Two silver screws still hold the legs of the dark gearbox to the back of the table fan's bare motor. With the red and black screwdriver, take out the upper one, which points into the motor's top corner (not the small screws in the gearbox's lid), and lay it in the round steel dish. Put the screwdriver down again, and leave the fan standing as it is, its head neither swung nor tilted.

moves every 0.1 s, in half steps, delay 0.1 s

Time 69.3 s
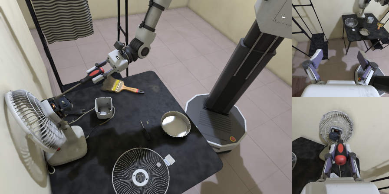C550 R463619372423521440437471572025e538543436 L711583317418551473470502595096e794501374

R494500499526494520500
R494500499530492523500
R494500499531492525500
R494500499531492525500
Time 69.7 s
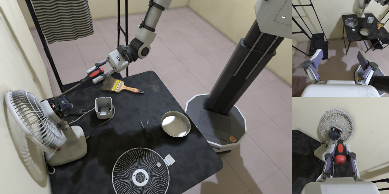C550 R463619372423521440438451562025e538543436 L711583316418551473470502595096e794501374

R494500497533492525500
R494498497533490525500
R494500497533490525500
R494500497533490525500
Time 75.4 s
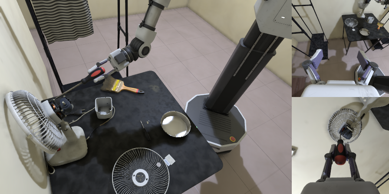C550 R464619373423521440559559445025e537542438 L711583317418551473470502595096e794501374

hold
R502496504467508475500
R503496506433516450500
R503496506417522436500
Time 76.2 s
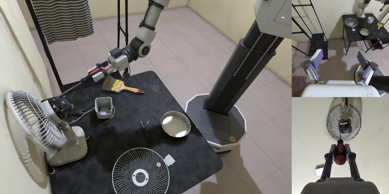C550 R464619373423520439557479421025e537542438 L711583316418551473470502595096e794501374

R502496502415522432500
R504498502415524432500
R502496502415522434500
R502496502415522434500
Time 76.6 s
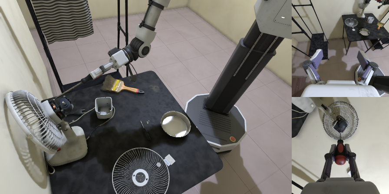C550 R464619373423521439521419446025e537542438 L711583316418551473470502595096e794501374

R502496504415522432500
R502498504415524432500
R502498502415524434500
R504498502415522434500
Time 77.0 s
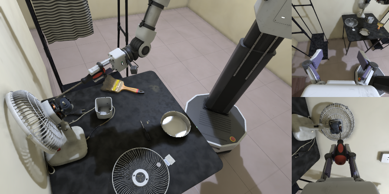C550 R464619373423521440472404502025e537542438 L711583316418551473470502595096e794501374

R504496502415522434500
R502496502415522432500
R502496502420522437500
R502496502448514459500
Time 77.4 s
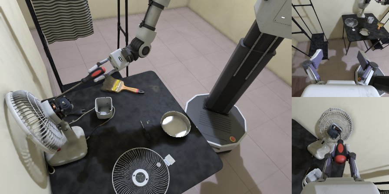C550 R464619373423521439440444557025e537542438 L711583316418551473470502595096e794501374

hold
R502496502496502496500
hold
hold
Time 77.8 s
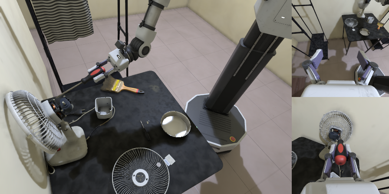C550 R464619373423521440436471571025e537542438 L711583316418551473470502595096e794501374

hold
R504496500
R506496497500500498500
hold
hold
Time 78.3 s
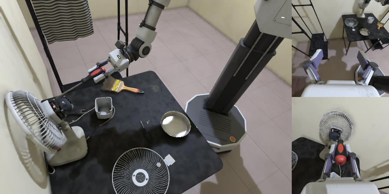C550 R465619372423522440436471571025e537542438 L711583316418551473470502595096e794501374

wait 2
R500496500
R498498498
R498498498
R498498498
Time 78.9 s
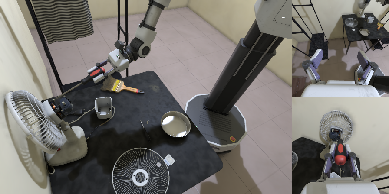C550 R464619372423522440436472571025e537542437 L711583316418551473470502595096e794501374

R498496498
R498498498
R498498496
R498498496502498502500
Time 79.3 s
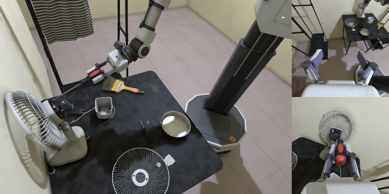C550 R464619372423522440436472571025e538542437 L711583317418551473470502595096e794501374

R496498498511496511500
R496498498522492520500
R496498498528492523500
R496498496531492525500
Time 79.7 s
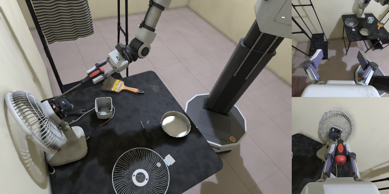C550 R463619371423522440437459566025e538543436 L711583316418551473470502595096e794501374

R496498498531492525500
R496498498528492523500
R496498498517494514500
hold
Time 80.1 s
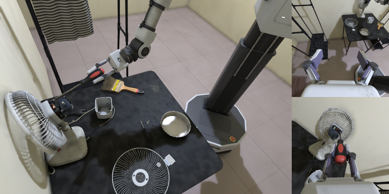C550 R464619371423522440442438552025e538543436 L711583316418551473470502595096e794501374

R496500498502498502500
hold
hold
R502496502500500500500
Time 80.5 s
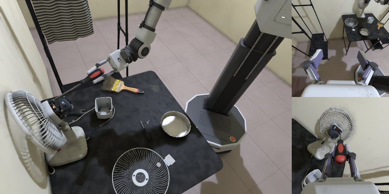C550 R464619371423522440442436551025e538543436 L711583317418551473470502595096e794501374

R504496504
hold
hold
R502494502
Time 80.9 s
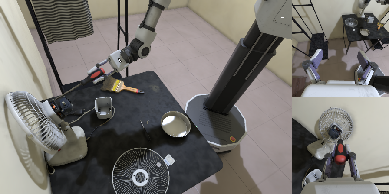C550 R464619371423522440442436550025e538542437 L711583316418551473470502595096e794501374

hold
hold
hold
R498498500
R496498498
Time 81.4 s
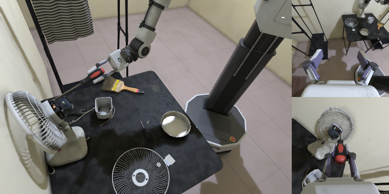C550 R464619371423522440442436551025e538542437 L711583316418551473470502595096e794501374

R496498498
R496498498507500505500
R496498498518496516500
R496500498526494524500
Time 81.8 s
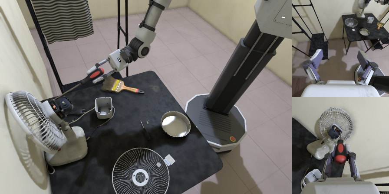C550 R463619371423522440443433548025e538543436 L711583317418551473470502595096e794501374

R494500499531492525500
R494498499531492527500
R494498499533492527500
R494500497533492527500
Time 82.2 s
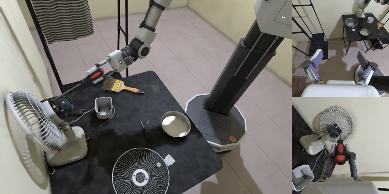C550 R463619371423522440453417529025e538543436 L711583317418551473470502595096e794501374

R494500497533492527500
R494500499531492527500
R494498499531492527500
R494498499533492527500
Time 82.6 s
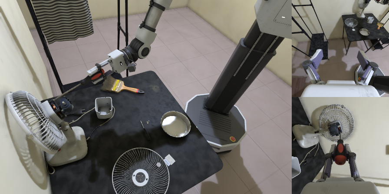C550 R464619371423521440468406508025e538543435 L711583316418551473470502595096e794501374

R492498497533492527500
R492500497524492522500
R492500497513496513500
hold
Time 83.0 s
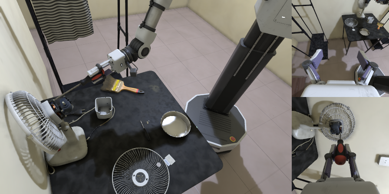C550 R463619371423521440482402488025e538543435 L711583317418551473470502595096e794501374

hold
R492498497504500504500
R494500499518496516500
R494498497535492529500
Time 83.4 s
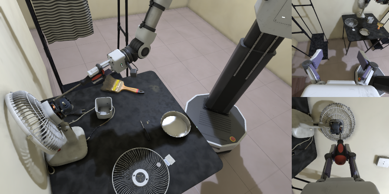C550 R464618371423522440484402485025e538543435 L711583317418551473470502595096e793501373

R492498499544488536500
R492496497548488538500
R494498499548488540500
R494500499546488540500
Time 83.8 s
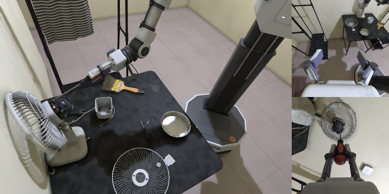C550 R463618371423522440509410456025e538543436 L711583317418551473470502595096e794501373

R494498497546488538500
R494498497546488538500
R494498499546488538500
R494498497546488538500
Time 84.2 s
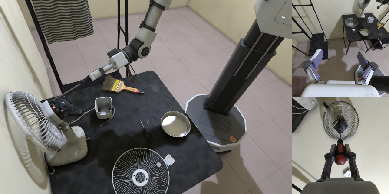C550 R464618371423521440534434433025e538543435 L711583317418551473470502595096e794501374

R494498497546488538500
R494498497548488540500
R494500497548488540500
R494498499546488538500
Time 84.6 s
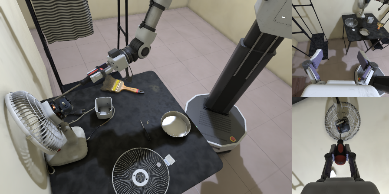C550 R464618370423521440553469421025e538543435 L711583317418551473470502595096e794501374

R494500499546488538500
R494500499544488536500
R494498497528494523500
R494498497513498511500
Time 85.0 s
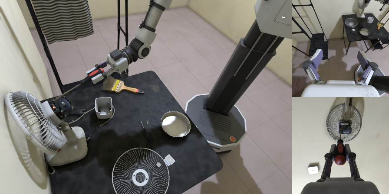C550 R464618370423521440563507422025e538543435 L711583317418551473470502595096e794501374

hold
hold
R494500499505500506500
R494500499531492525500
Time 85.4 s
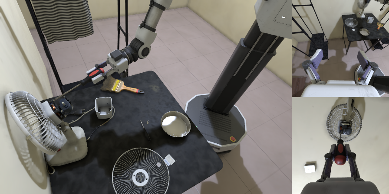C550 R464618370423521440563510423025e538543435 L711583316418551473470502595096e794501374

R494498499559484547500
R494500499574480559500
R496500498576480561500
R496500498578480563500
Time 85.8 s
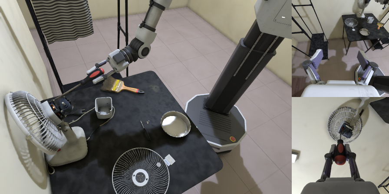C550 R464618370423521440560556443025e538543435 L711583317418551473470502595096e794501374

R496500498578480563500
R496500498578480563500
R496500498578480563500
R496502498578480563500
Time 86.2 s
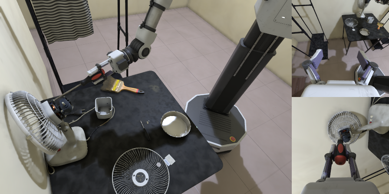C550 R464618370423521440531595494025e538543435 L711583316418551473470502595096e794501374

R496502500576480561500
R496502498578480563500
R496502500578480563500
R496502500578480563500
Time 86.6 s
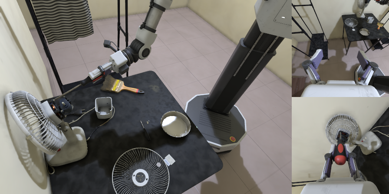C550 R464619370423521440488588546025e538543435 L711583316418551473470502595096e794501374

R494498501574480557500
R496498498550488537500
R496498498
R496502498505500506500
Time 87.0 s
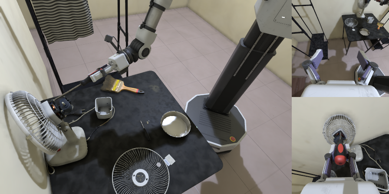C550 R464619370423521440458554573025e538543435 L711583317418551473470502595096e794501374

hold
hold
R496498498
R503498506500500500500
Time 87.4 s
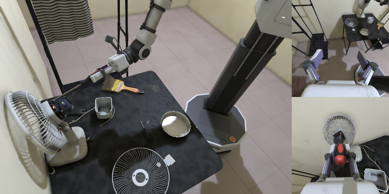C550 R464619370423520440457553573025e538543434 L711583316418551473470502595096e794501374

R509496511
R511494511481506486500
R509492507448514459500
R505494506420520437500
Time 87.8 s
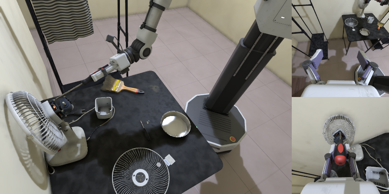C550 R465619371422520440463562569025e538542436 L711583316418551473470502595096e794501374

R504494502411524430500
R502496502411524430500
R502496500409524428500
R500496502409524428500
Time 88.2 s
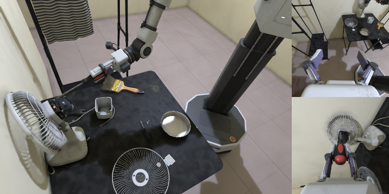C550 R465618372423521440511598519025e538542437 L711583316418551473470502595096e794501374

R504496500407526429500
R504496502407526429500
R502494504409524428500
R500494504409524428500
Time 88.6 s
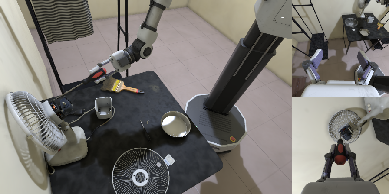C550 R465618371422520440553571455025e538542436 L711583316418551473470502595096e794501374

R500496504409524428500
R500496502409524428500
R500496502409524428500
R502496504407524429500
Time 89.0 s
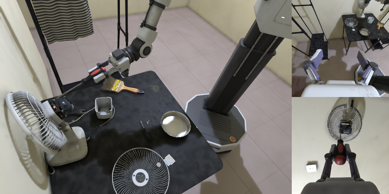C550 R465618372423521440561499421025e537541437 L711583316418551473470502595096e794501374

R503498506407524429500
R502496504409524428500
R500498504409524428500
R504498500409526430500
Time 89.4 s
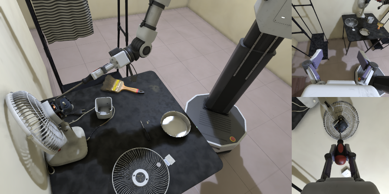C550 R465618372423521440528426438025e537541438 L711583316418551473470502595096e794501374

R504500500409526430500
R502498502409524428500
R502498504407524429500
R502496504409524428500
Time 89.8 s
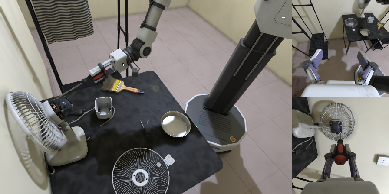C550 R465619372423521440477403496025e537542437 L711583316418551473470502595096e794501374

R502498502409524428500
R502498502407524429500
R504498500407526429500
R504498502426520443500
